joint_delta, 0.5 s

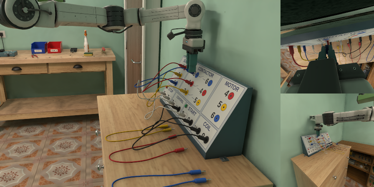R joints -36 84 77 60 -78 -97 -23, 946 32 221, 2 0 -100, 0 -100 0, 11. Torso joints 592. Base. Camera 544 -863 451, 20 92 -33, 98 -21 1

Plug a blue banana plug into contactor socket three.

R545498499408516519546489 B500500500
